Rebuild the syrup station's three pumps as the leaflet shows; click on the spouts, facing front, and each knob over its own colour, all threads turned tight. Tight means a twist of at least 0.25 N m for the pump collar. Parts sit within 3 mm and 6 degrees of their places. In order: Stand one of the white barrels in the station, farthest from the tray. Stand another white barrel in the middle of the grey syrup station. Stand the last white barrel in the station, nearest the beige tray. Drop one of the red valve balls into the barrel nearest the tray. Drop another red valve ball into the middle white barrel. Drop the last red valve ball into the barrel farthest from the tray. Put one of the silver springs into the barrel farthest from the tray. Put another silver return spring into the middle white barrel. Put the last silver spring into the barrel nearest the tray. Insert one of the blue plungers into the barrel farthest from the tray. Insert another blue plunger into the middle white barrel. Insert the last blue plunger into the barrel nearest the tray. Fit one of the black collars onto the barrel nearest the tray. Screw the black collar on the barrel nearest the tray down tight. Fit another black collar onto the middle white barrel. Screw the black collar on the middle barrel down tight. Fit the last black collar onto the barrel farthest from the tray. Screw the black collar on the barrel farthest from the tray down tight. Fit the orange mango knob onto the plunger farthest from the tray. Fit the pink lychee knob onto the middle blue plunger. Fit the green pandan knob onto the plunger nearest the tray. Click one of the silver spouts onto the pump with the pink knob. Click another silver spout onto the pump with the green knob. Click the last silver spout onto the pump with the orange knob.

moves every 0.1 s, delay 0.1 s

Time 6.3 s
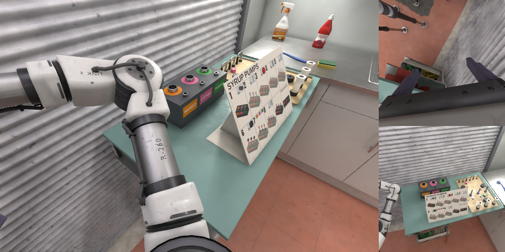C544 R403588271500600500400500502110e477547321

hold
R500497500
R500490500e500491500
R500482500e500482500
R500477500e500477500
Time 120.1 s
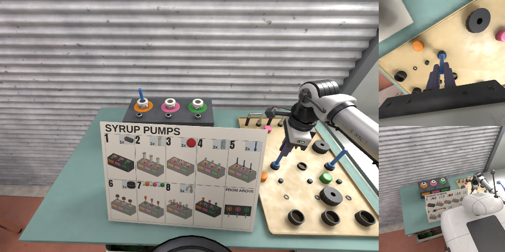C544 R581622337500600500527500596010e592566247

R487458507
R474462512
R462470519500500500500
R456478523
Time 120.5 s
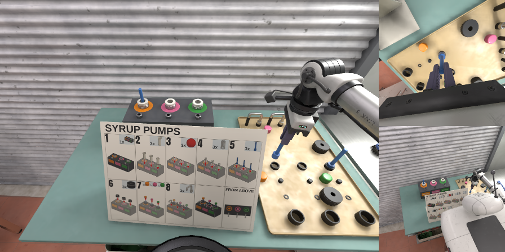C544 R576607340500600500527500596010e590558251

R452482525
R452482525
R451482525
R452482525
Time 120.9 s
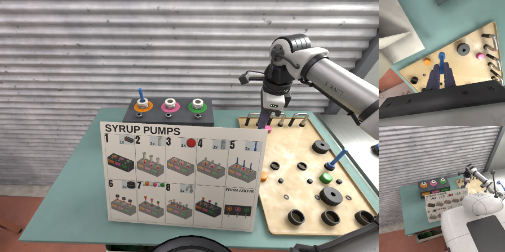C544 R558599349500600500527500596010e586552264

R451483525
R452483525
R453483524
R456485523
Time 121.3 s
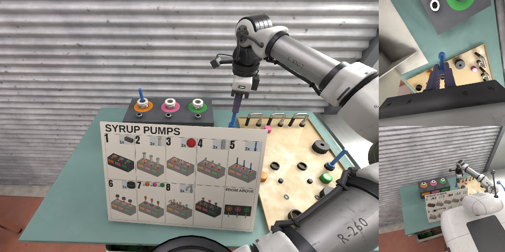C544 R538591359500600499527500596010e578547280

R462488520
R468491517
R465492518
R457492522
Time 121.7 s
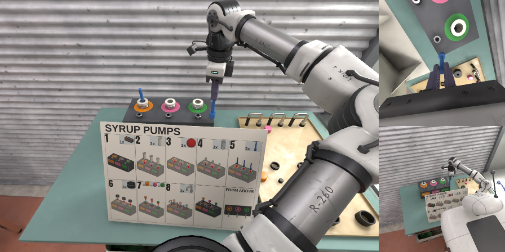C544 R522586368500600500527500596010e568543292

R450493525
R449494526
R450494526
R451494526
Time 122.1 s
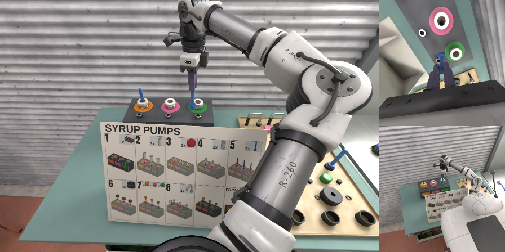C544 R503583377500600499527501596010e554542305

R457496522
R466498517
R481499510
hold
